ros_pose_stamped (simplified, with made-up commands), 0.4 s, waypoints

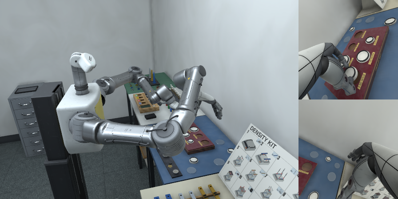R 647 -115 274, 0 0 -100, 100 0 0, 104, tips 9 -10 133, 25 112 135, 7 113 135, -11 113 131. L 578 187 67, 1 -3 -100, -88 47 -3, 17, tips 16 -28 122, 17 -73 124, 7 -48 68, -11 -46 61. Base. Camera 336 -1167 851, 4 91 -40, 100 -7 -6
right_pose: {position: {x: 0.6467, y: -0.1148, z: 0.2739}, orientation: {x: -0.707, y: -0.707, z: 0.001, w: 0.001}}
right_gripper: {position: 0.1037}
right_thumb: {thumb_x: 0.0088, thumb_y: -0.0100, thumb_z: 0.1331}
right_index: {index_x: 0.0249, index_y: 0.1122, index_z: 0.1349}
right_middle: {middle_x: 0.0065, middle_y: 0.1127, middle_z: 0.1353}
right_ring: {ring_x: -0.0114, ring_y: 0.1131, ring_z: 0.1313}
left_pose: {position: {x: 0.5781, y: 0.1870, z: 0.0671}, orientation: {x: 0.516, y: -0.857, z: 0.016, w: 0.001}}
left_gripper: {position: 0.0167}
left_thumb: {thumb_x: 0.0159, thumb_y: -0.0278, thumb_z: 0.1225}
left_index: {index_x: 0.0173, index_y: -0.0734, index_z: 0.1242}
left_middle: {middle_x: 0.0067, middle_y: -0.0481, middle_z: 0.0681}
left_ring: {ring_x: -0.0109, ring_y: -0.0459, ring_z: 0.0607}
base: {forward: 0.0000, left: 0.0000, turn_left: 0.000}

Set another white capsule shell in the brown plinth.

right_pose: {position: {x: 0.6468, y: -0.1150, z: 0.2736}, orientation: {x: -0.707, y: -0.707, z: 0.002, w: 0.001}}
left_pose: {position: {x: 0.5810, y: 0.2011, z: 0.0652}, orientation: {x: 0.519, y: -0.855, z: 0.016, w: 0.001}}
left_gripper: {position: 0.0013}
left_thumb: {thumb_x: 0.0168, thumb_y: -0.0360, thumb_z: 0.1207}
left_index: {index_x: 0.0186, index_y: -0.0641, index_z: 0.1210}
left_middle: {middle_x: 0.0067, middle_y: -0.0476, middle_z: 0.0684}
left_ring: {ring_x: -0.0109, ring_y: -0.0464, ring_z: 0.0602}
base: {forward: -0.0001, left: 0.0000, turn_left: 0.000}
